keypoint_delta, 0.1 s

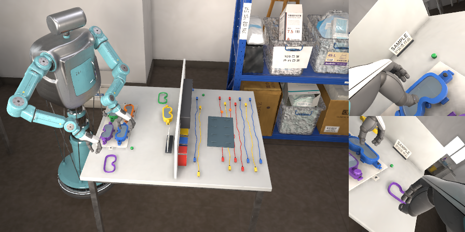R -448 1390 1522, 1 100 0, 100 -1 -7, 9, tips 16 33 124, 21 57 126, 4 58 126. L -300 1419 1765, -5 100 1, -99 -5 9, 50, tips 15 -14 125, 21 -80 125, 4 -79 125. Base. Camera 1483, 0 60 80, 100 -1 0

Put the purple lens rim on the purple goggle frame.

R500500500509501499491501501t500504500i500494499m500494499 L500500500t500500500i500500500m500500500
